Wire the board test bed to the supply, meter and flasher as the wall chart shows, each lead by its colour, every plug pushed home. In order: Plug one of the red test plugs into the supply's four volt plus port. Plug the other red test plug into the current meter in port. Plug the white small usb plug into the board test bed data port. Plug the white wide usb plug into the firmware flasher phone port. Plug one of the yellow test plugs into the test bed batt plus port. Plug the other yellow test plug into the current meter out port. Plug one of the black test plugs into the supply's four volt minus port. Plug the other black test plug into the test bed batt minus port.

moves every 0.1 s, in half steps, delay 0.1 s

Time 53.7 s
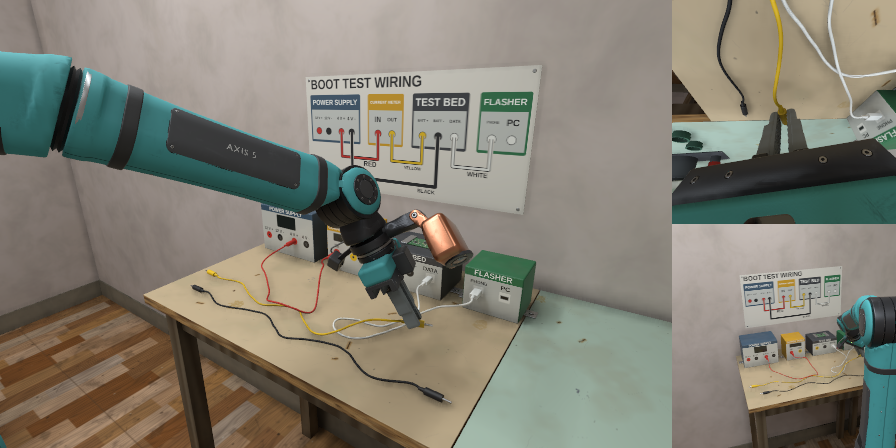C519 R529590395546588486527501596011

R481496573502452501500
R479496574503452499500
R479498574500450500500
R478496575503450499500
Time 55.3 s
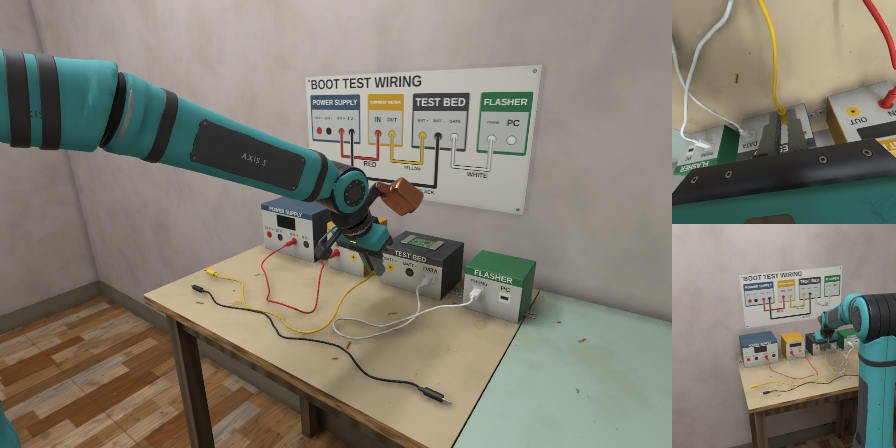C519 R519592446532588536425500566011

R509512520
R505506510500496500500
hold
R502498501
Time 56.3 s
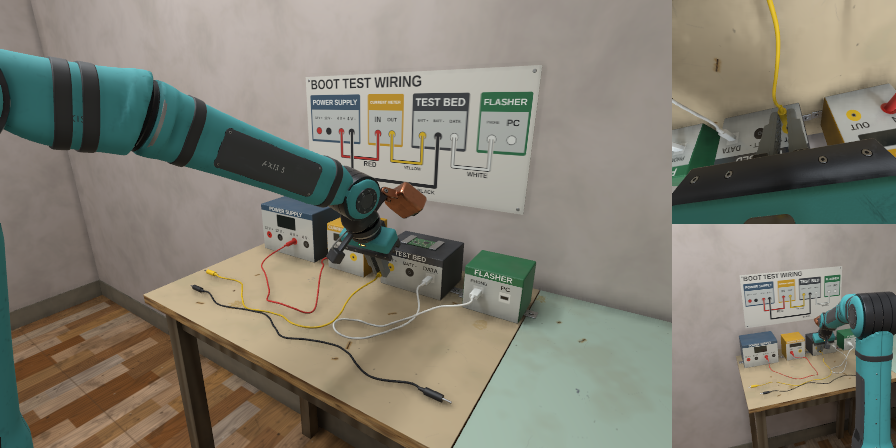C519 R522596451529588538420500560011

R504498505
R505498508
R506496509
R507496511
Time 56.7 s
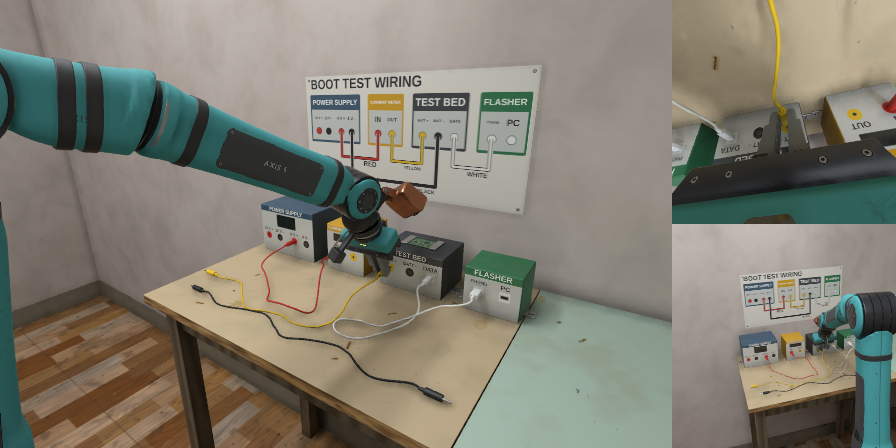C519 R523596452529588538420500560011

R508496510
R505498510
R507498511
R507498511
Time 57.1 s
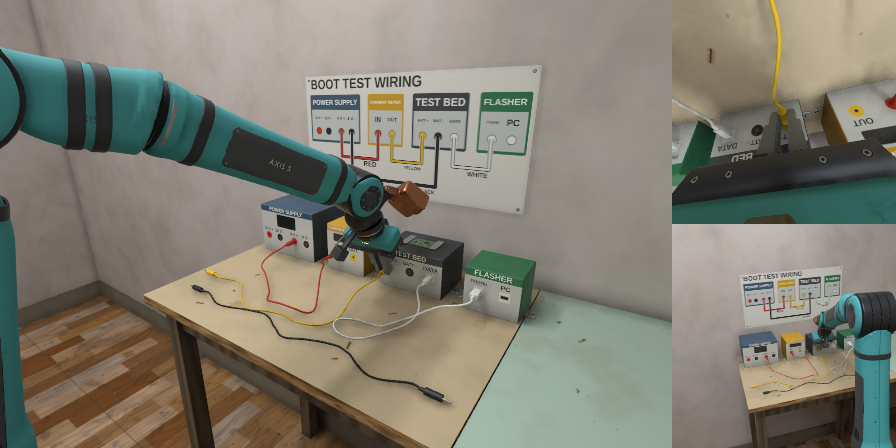C519 R524596453528588538420500560011

R507498511
R509498512
R509498512
R507498511
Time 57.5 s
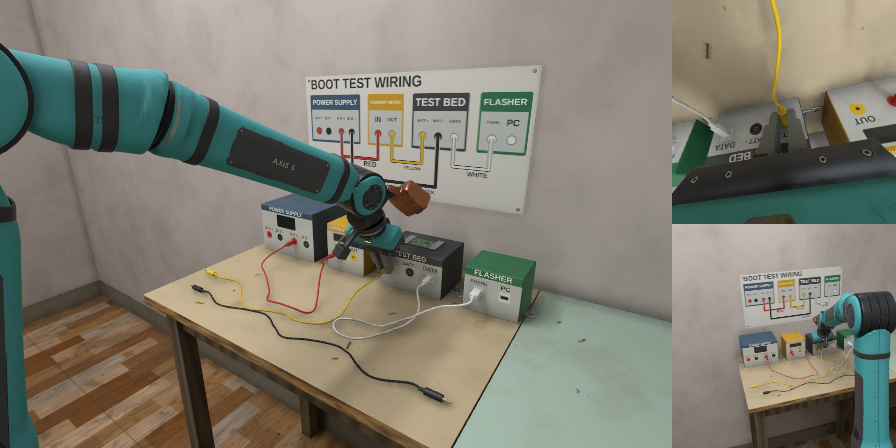C519 R525596455528588538420500560011

R501498505
R501498503
R498498499
R497498498
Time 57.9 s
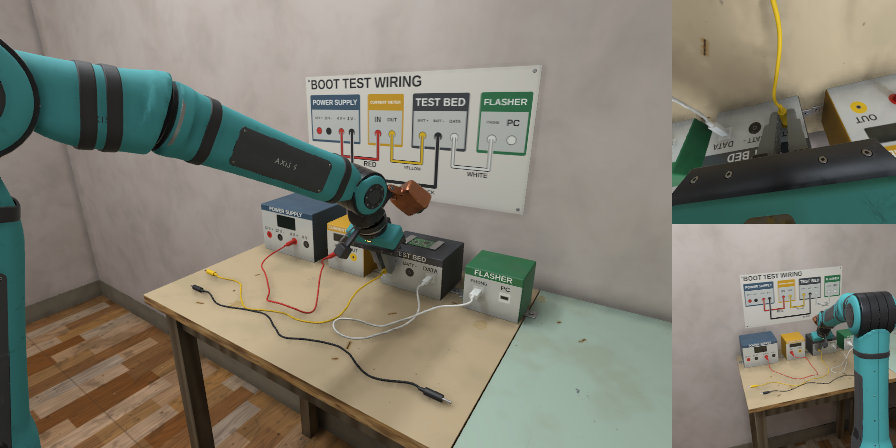C519 R525596455528588537420500560011

hold
R497498498
hold
hold
R497498498500500500515
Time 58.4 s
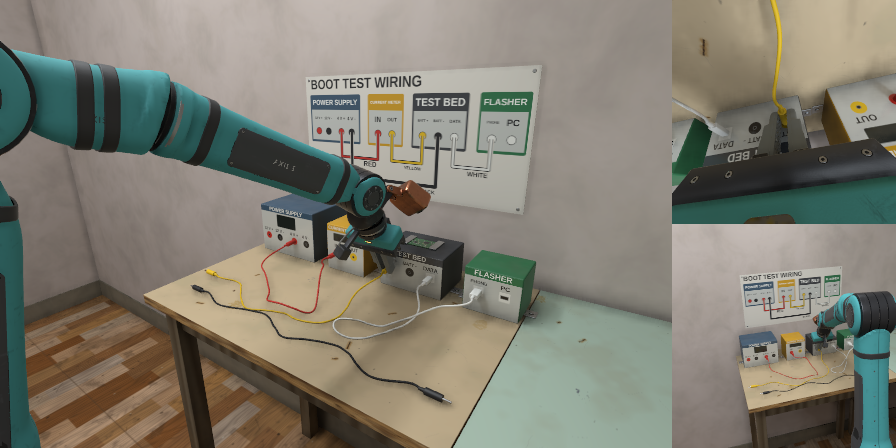C519 R525596455529588538420500560011

hold
hold
hold
R493488496500498500500
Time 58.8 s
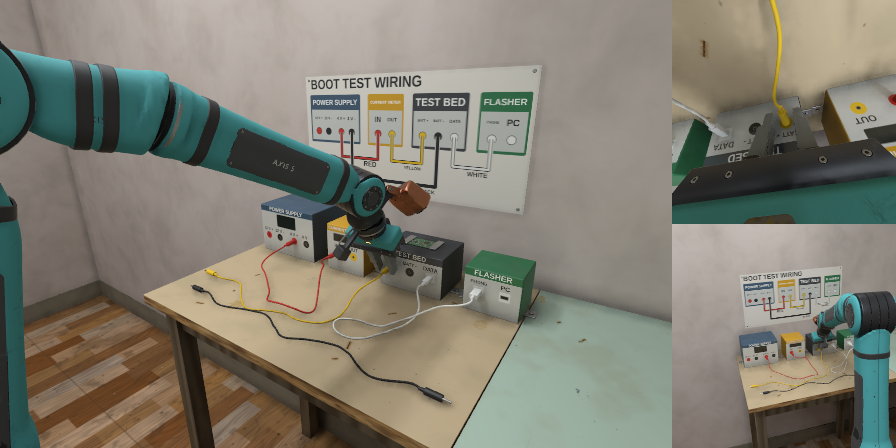C519 R525596455529588538420500560026

R486470489500492500500
R463454487500482500500
R434444490500470500500
R406454504500460500500
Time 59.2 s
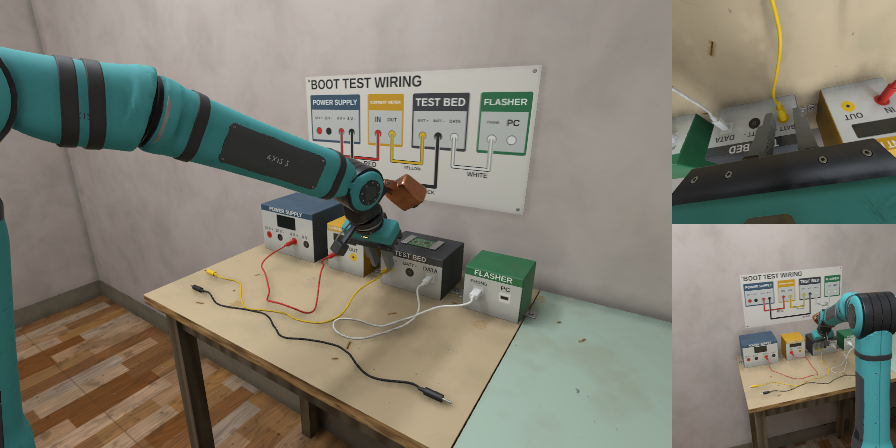C519 R520590453526588541415500553026

R386472517500454500500
R379490529500452500500
R376498534502452501500
R375500536502452501500
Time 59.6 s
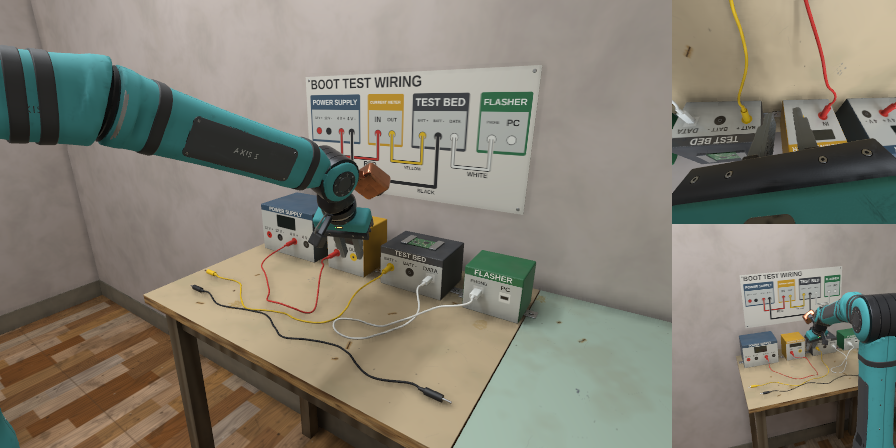C519 R501587457514588546404501529026

R376500534501452503500
R376502534501450503500
R376502534501450503500
R374502533502450501500
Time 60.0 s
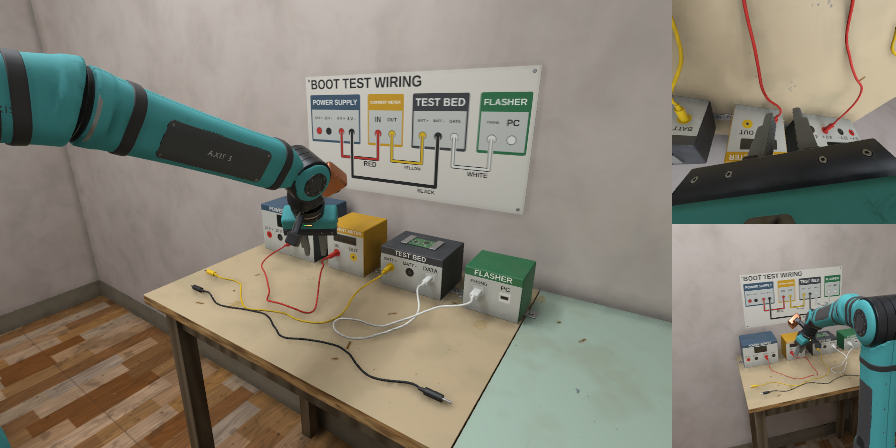C519 R483587462502588548400500504026

R374500533500452500500
R374500533499452502500
R375502532499452502500
R375502532501450503500
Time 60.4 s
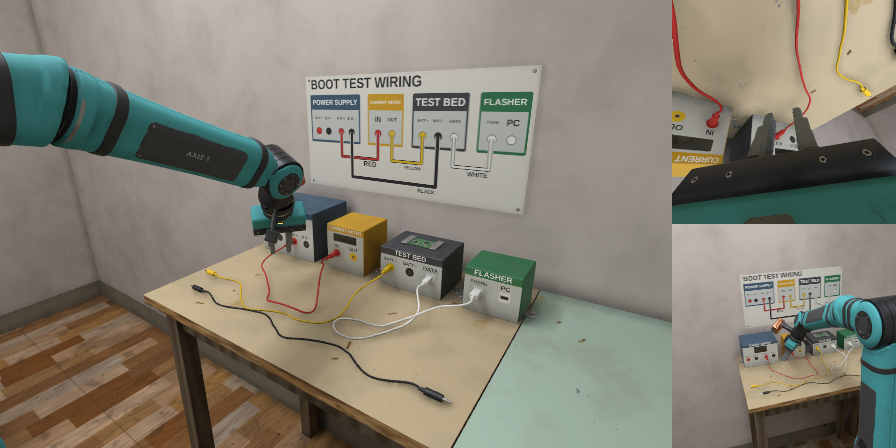C519 R462587468489588547403501476026

R376502530501450503500
R376500530501450503500
R378500531501452503500
R379504529501452503500
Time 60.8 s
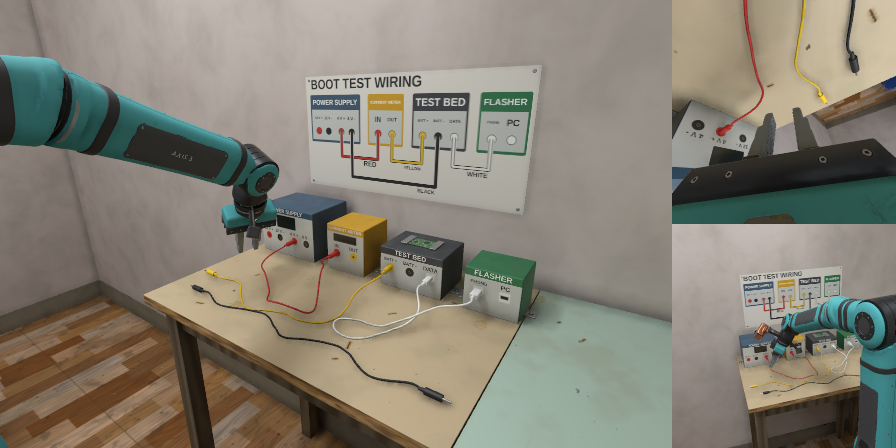C519 R441588473476588541414501449026

R382508529499452502500
R397520524499454502500
R421536518499460502500
R452544510501470503500
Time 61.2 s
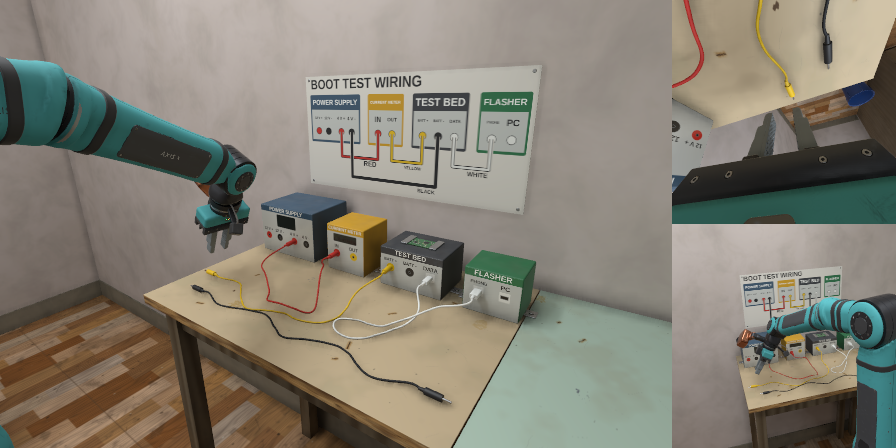C519 R422590478466588533431500428026

R475542503501482503500
R491530499502490501500
R497518498
R499508497500496500500
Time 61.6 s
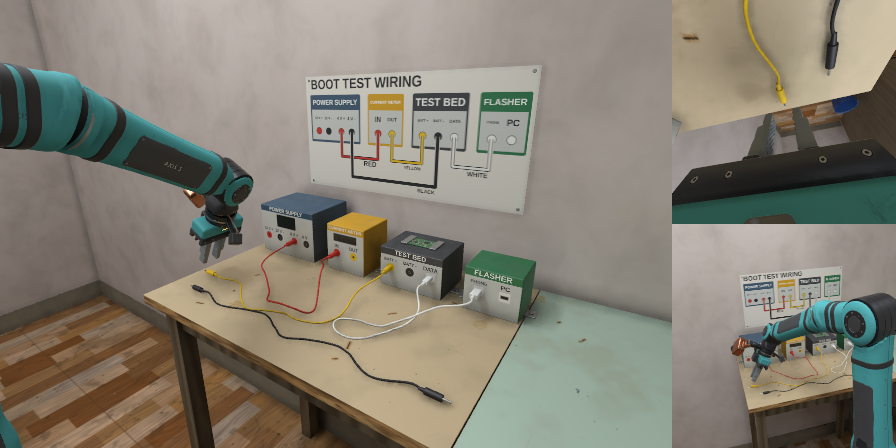C519 R417597479462588529439500421026

hold
R501500498
hold
hold
hold
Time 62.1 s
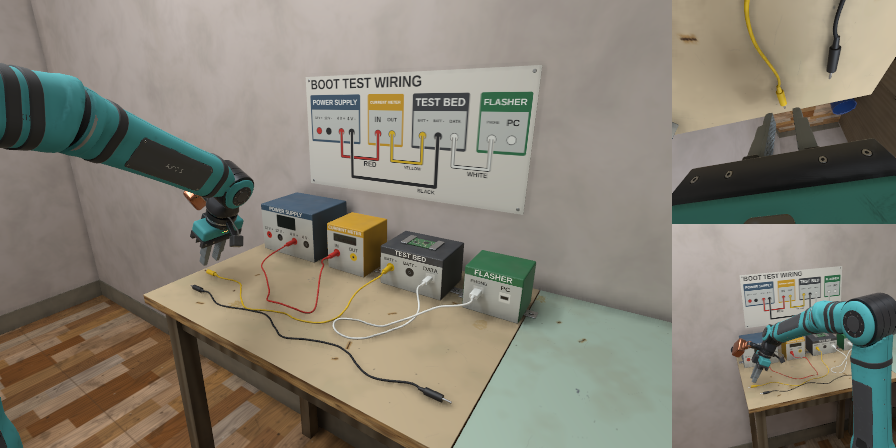C519 R418598479461588529440500420026

hold
R502498497
hold
hold
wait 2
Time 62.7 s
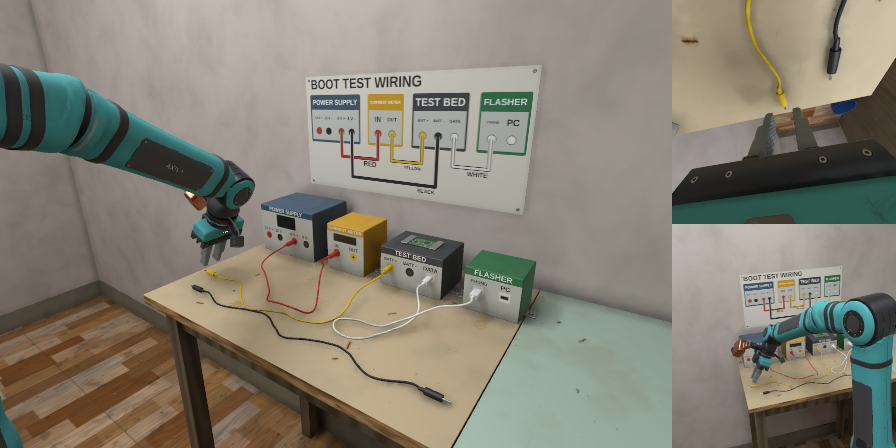C519 R418598478461588529440500420026

R499516497500502500500
R499532497
R498544499500504500500
R500542500
R499528497
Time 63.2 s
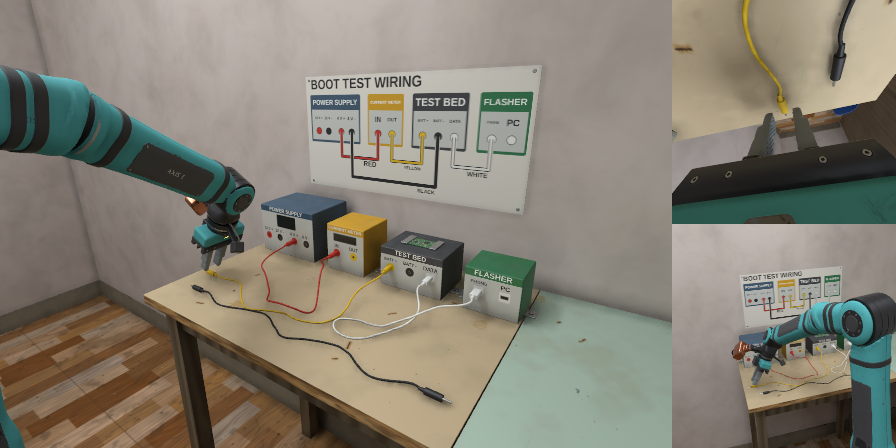C519 R418603478462588529439500421026

hold
hold
R499498497500500500475
hold
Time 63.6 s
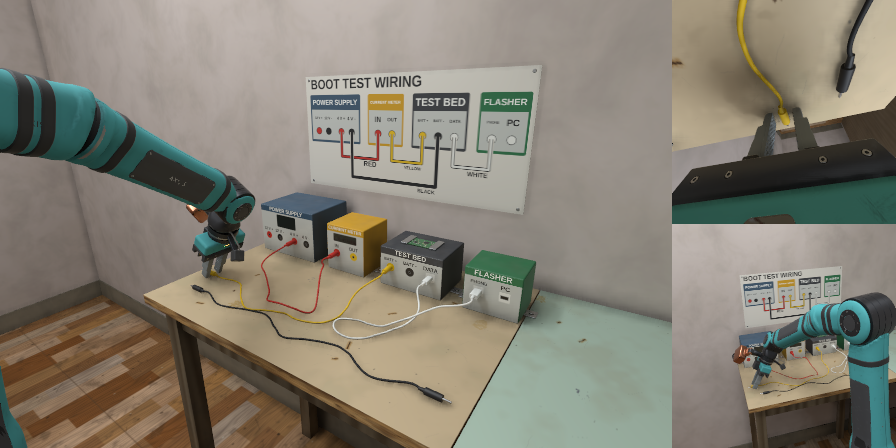C519 R418606478462588529439500421026

hold
hold
R500494500
R500476500502506501500
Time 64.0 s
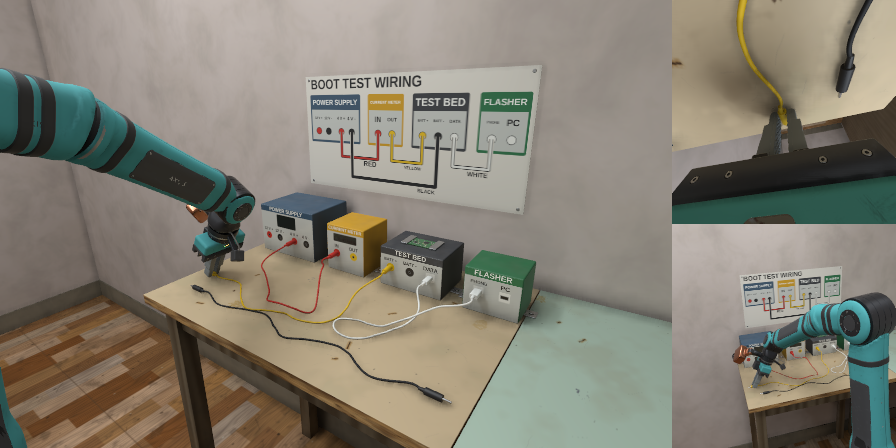C519 R418606478462588529439500421011

R502452501502514501500
R505414499500526500500
R515392498501536498500
R536398491501542498500
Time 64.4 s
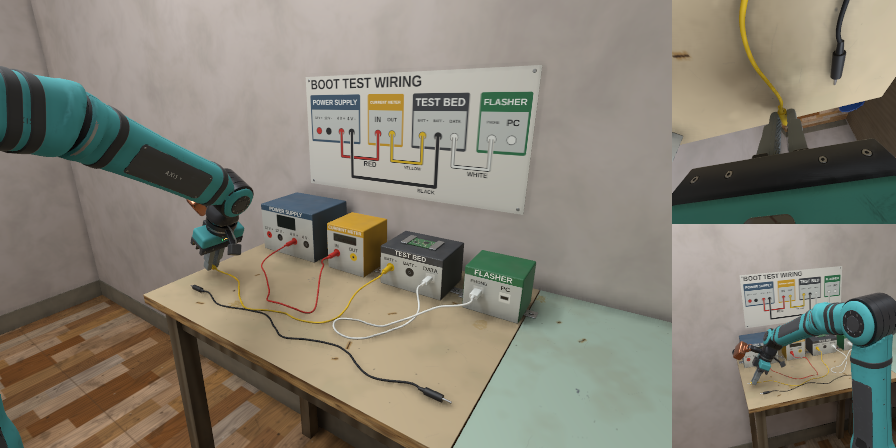C519 R418598479464588533432499427011

R559422484501546498500
R581452479500548500500
R594474476500550500500
R601484473501550498500
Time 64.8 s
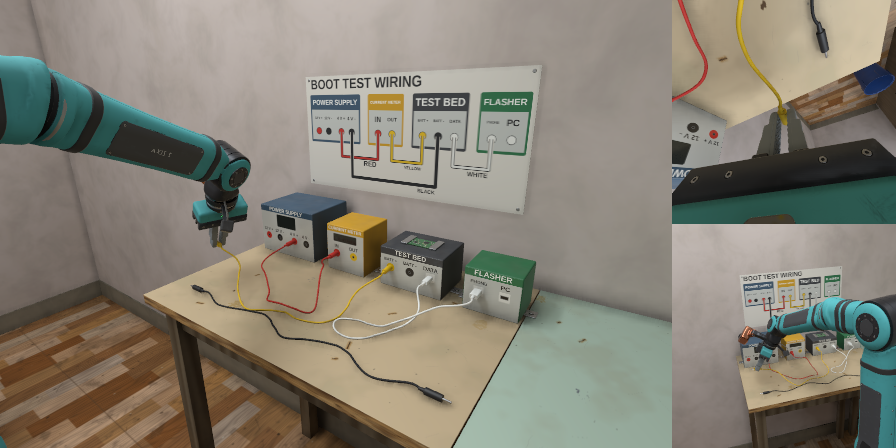C519 R428585476474588541415499448011

R602490471501550498500
R602494471501548498500
R602496471499548497500
R602498471499548497500
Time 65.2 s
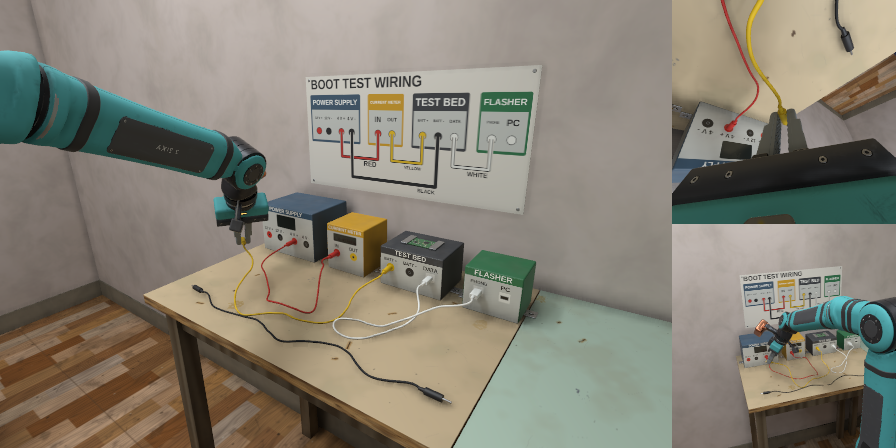C519 R446584472487587547403499475011

R603498469499550497500
R603500469501550498500
R603502469501550498500
R601506468498548499500
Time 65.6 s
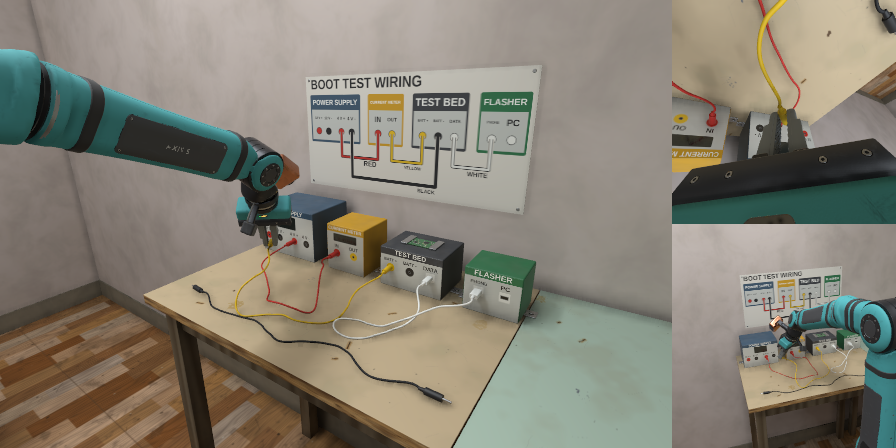C519 R463584467501587549400499503011

R601508468498548499500
R602510466498550499500
R603514469499550497500
R603520476499550497500
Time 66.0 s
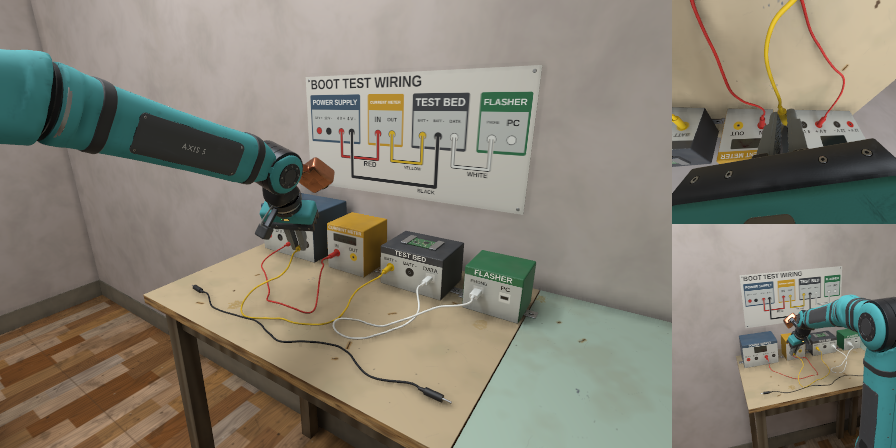C519 R480585462514588546405499532011

R601530489499546497500
R585540510499538497500
R566546526499528497500
R541540532499516497500
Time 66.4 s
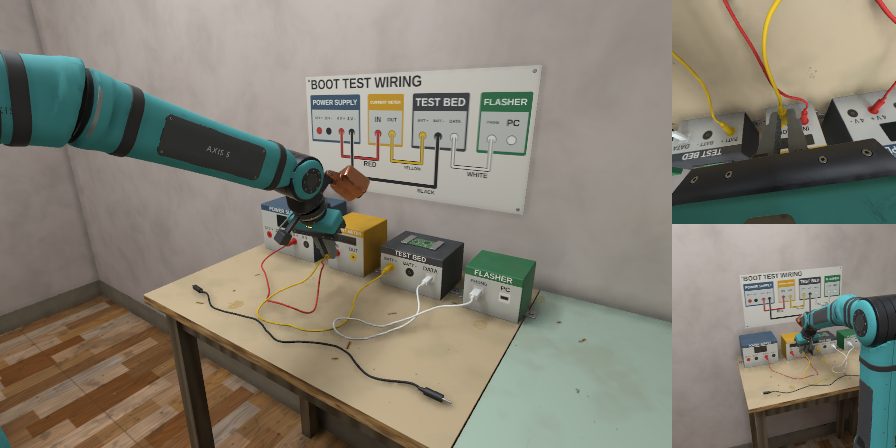C519 R497590461526588541416499555011

R524530526498510499500
R513516517
R506508509
hold
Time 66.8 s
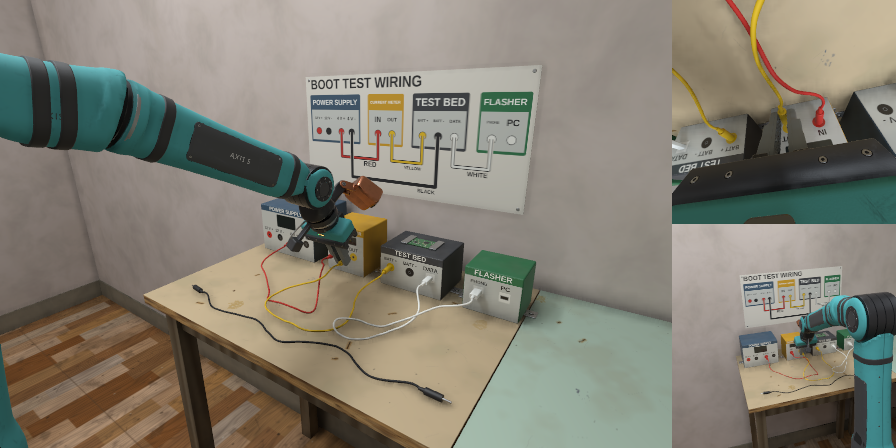C519 R501595465529588538420500560011

hold
R500498500
hold
hold
hold
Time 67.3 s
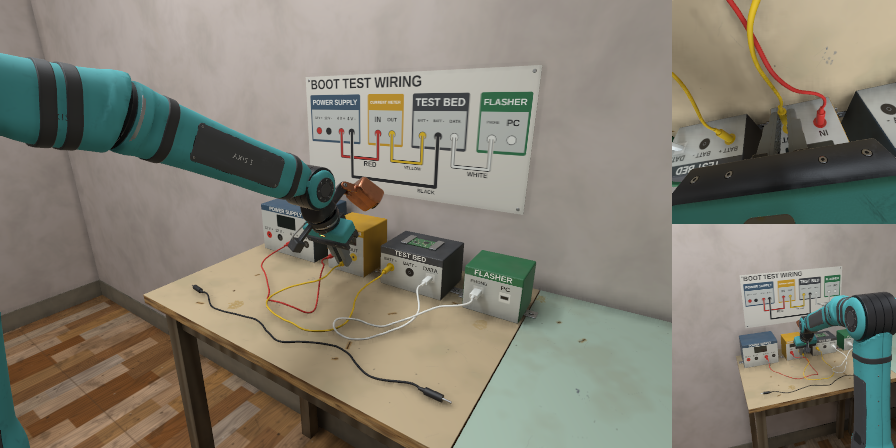C519 R502596466529588538420500560011

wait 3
R497498501
R500498504
R503498507
R506498509
R506498509
